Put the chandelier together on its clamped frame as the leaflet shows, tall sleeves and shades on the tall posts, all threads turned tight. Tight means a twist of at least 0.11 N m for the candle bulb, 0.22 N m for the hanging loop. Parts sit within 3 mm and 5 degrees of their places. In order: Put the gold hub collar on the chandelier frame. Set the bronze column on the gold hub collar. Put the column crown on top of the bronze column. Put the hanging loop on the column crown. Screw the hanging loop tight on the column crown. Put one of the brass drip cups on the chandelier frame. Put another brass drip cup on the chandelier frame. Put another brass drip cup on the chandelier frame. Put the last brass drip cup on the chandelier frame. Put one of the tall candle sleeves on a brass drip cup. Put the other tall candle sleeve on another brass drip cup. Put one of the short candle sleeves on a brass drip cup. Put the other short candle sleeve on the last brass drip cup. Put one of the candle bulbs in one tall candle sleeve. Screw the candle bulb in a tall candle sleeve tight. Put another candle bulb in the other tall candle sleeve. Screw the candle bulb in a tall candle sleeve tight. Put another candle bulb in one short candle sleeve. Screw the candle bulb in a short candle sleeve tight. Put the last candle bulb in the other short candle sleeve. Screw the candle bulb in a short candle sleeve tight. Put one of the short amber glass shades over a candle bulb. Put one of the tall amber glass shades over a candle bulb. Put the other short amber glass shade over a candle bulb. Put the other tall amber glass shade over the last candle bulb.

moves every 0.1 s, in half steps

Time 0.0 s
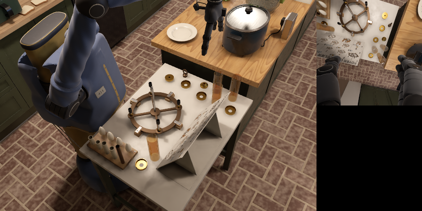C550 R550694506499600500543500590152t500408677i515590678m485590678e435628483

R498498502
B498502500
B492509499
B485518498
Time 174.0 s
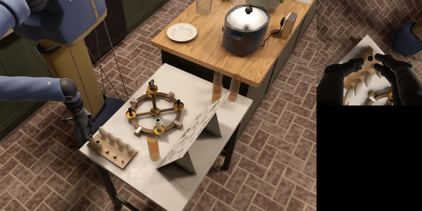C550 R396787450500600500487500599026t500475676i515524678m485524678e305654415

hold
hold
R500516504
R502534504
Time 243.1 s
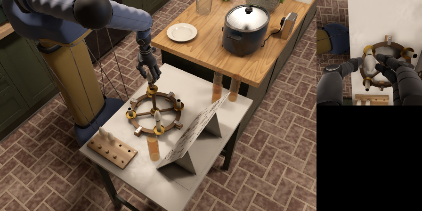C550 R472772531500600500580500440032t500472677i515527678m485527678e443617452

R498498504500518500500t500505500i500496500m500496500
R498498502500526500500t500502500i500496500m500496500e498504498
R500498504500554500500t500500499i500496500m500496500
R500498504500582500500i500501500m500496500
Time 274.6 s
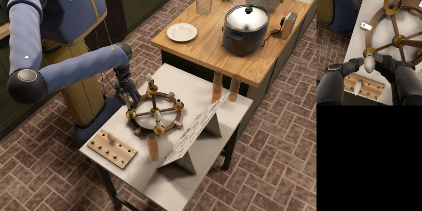C550 R445781492497600501596503472025t500475677i515522678m485523678e384659414

R496498500498420498500i500504500m500504500
R498496500498412498500i500503500
R498498502500406500500t500498500i500502500e494494496
R500498502500404500500m500501500
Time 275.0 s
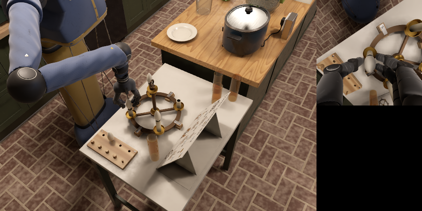C550 R445781492499600499591501542033t500472677i515527678m485527678e384657414

R500498502500404498500i500501500
R498496502500404498500e486494497
R498498500500402500500
R500498500500404500500
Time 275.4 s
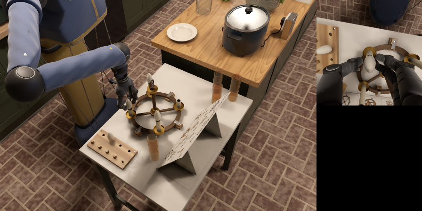C550 R445781492500600499542500591034t500471677i515527678m485527678e383656414

R500498502500404500500e490494497
R500496502500404500500
R500496502498404500500
R502498502498402500500e498492498
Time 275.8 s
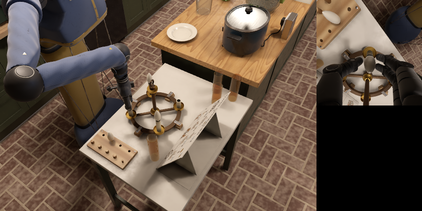C550 R445781491501600500473500596034t500471677i515527678m485527678e383655413

R502498502498402500500
R502496504498404500500
R500498504500404502500
R500498504500404502500e500490500
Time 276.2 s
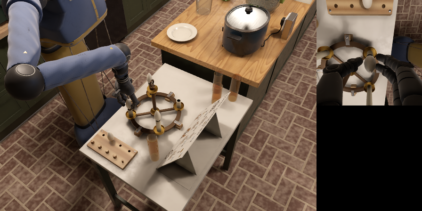C550 R445781491500600500417500555034t500471677i515527678m485527678e384654414

R500498504498402500500
R500498504498400498500
R500498504498400500500e498496498
R500496504500400500500
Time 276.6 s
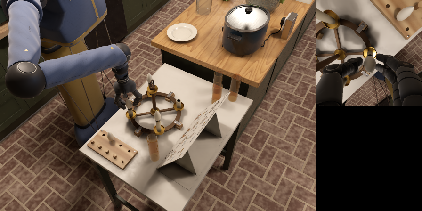C550 R446781492501600500401501486034t500471677i515527678m485527678e386652414

R500496506500398500500e498488498
R498498504498400500500
R498498504498400500500
R498498504498402500500
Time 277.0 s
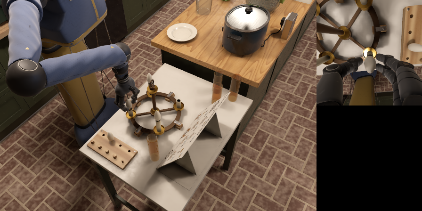C550 R446781492501600500436500423034t500471677i515527678m485527678e387650414

R498498504500406500500
R498498504500406500500
R498498504498402500500
R496496504498400500500
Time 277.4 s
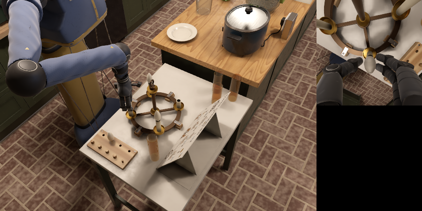C550 R445781492501600500491500400034t500471677i515527678m485527678e387650414

R496496504498402502500
R498498502498404502500
R498498502500428500500e498492498
R498498502500466500500
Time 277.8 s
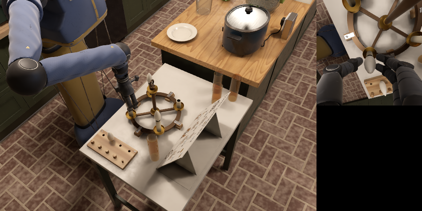C550 R445781492500600500556500417034t500471677i515527678m485527678e387649415

hold
hold
Rt500501500i500499500m500499500
R500498504500506500500t500505500i500495500m500495500
R500498504500512500500
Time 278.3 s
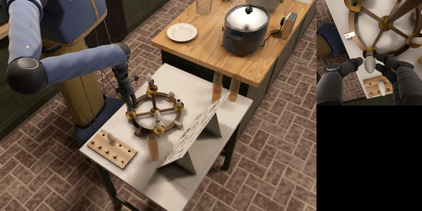C550 R445781492500600500556500417031t500472677i515526678m485526678e388648415

R500496504500518500500t500505500i500495500m500495500
R500496502500528500500t500505500i500495500m500495500
R500498502500554498500t500500499i500495500m500499500
R500498502500582498500i500495500
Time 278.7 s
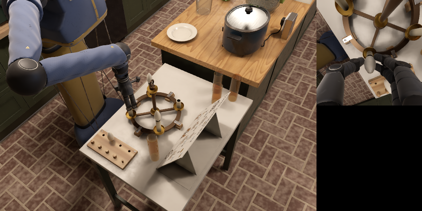C550 R445781493500600500541500409023t500476677i515521678m485523679e387650415

R500498502500596500500t500504499i500499499m500497499e492510497
R500498502502598500500t500509498i500498498m500493498
R500498504500600500500t500512497i500496498m500491497
R500498502500600500500t500510497i500494498e492508497
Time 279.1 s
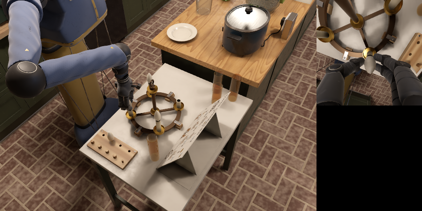C550 R446781492500600500465500406022t500477676i515520678m485523678e386652414

R500498502500600500500
R498498500500600498500m500491497e486506495
R498498500500600498500
R498498502502600500500
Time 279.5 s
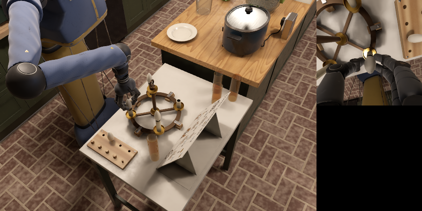C550 R446781492501600500416500446021t500477677i515520678m485523678e385653414

R498498502502600500500e488506497
R498498502500598500500
R498498502500598500500
R498498504500600500500e488512495
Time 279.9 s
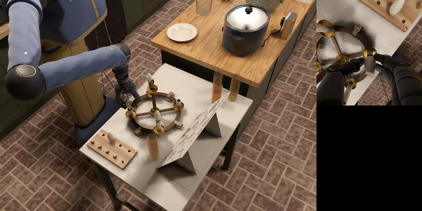C550 R446782491500600500403500524021t500477677i515520678m485522678e384655414

R496498504500600500500
R496498504500598500500e490508497
R498498504502598500500
R498498504502600500500e488508499
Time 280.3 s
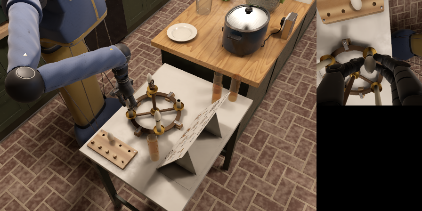C550 R445782491500600500436500576021t500477677i515520678m485522678e383656414

R498498504500600498500
R498498504500600498500e490506499
R498498504502600500500
R498498504502600500500
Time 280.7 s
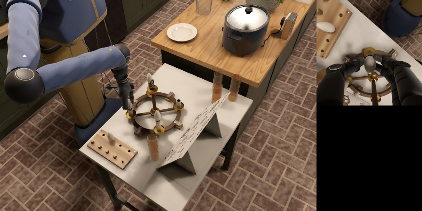C550 R445782491500600500512500599021t500477677i515520678m485522678e382658413

R498498506500598500500e492508497
R500498506500598500500
R500498506500598500500
R500498504500600498500e488508497
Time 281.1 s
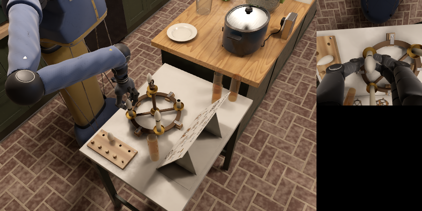C550 R444782492500600500574500567021t500477677i515520678m485522678e382660413

R500498504500600498500
R500498504502600498500
R500498504502598498500e488506499
R500498504500598500500
